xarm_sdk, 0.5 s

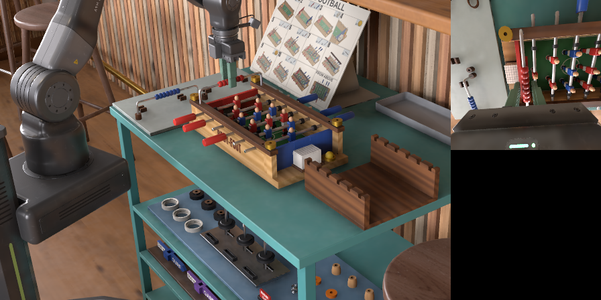R 559 -114 133, 0 -1 -100, -31 -95 1, 23. Base. Camera -849 -1341 897, 66 59 -46, 64 -77 -7
arm.set_servo_cartesian([559.5, -114.5, 133.1, 179.7, 0.1, -18.4])
arm.set_gripper_position(176)
base.move(0.0, 0.0, 0.0)

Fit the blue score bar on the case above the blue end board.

arm.set_servo_cartesian([560.2, -113.8, 142.7, 179.6, 0.1, -17.9])
arm.set_gripper_position(205)
base.move(0.0, -0.1, 0.0)
